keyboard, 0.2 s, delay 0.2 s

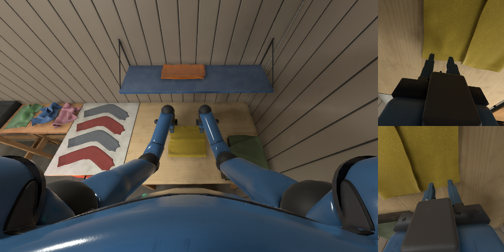R 93 805 478, 0 100 4, 0 -4 100, 33. L -124 805 478, 0 100 4, 0 4 -100, 34. Base. Head 0 58. Camera 857, 0 85 53, 100 0 0

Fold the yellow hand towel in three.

R> a1 r4 w12 L> a1 r4 w12
